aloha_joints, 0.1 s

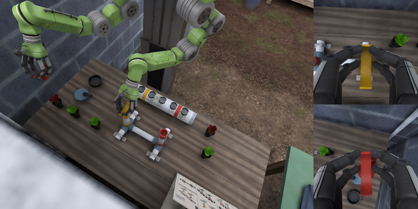R joints 23 -22 87 60 61 -127 107, 540 -321 1136, 46 10 -88, 21 -98 0, 15, tips 19 -15 146, 18 16 146, -18 20 147, -18 -20 147. L joints -26 -53 78 84 14 -94 143, 461 73 1022, 56 -1 -83, -1 -100 1, 7, tips 18 11 144, 18 -12 145, -18 -19 148, -18 21 147. Torso joints 815. Base. Camera 771 350 1825, -46 -17 -87, -47 88 8
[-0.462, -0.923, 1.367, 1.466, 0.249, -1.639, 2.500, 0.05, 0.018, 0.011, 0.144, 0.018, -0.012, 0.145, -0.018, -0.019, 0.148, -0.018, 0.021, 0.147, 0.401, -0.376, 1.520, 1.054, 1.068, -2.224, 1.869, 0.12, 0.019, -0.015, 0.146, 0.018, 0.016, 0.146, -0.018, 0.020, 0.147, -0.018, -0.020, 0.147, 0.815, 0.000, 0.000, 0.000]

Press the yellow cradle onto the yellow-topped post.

[-0.461, -0.900, 1.317, 1.431, 0.223, -1.576, 2.484, 0.00, 0.018, -0.027, 0.113, 0.018, 0.039, 0.093, -0.018, 0.040, 0.089, -0.018, -0.039, 0.089, 0.398, -0.362, 1.516, 1.043, 1.066, -2.224, 1.871, 0.00, 0.019, 0.015, 0.130, 0.017, -0.028, 0.114, -0.019, -0.031, 0.108, -0.019, 0.030, 0.109, 0.813, 0.000, 0.000, 0.000]
